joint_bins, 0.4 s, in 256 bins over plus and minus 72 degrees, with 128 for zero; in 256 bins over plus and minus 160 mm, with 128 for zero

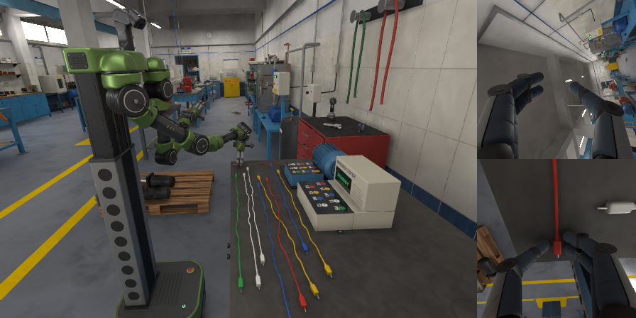R joints -44 45 52 33 -75 131, 506 287 958, -12 -4 -99, 6 -100 3, 22, tips 0 -20 146, 12 19 146, -12 19 147. L joints 70 -8 136 -13 -50 -19, 259 701 1262, 46 80 40, -29 56 -78, 40, tips 0 29 146, 12 -28 146, -12 -28 146. Torso joints 682. Base. Camera 459 -1177 1531, 3 94 -35, 100 -4 -3

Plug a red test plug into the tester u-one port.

128 127 130 128 127 128 0 128 133 128 128 123 128 128 122 128 128 128 128 128 128 128 81 128 128 128 128 128 128 128 128 128 128 128 128 128
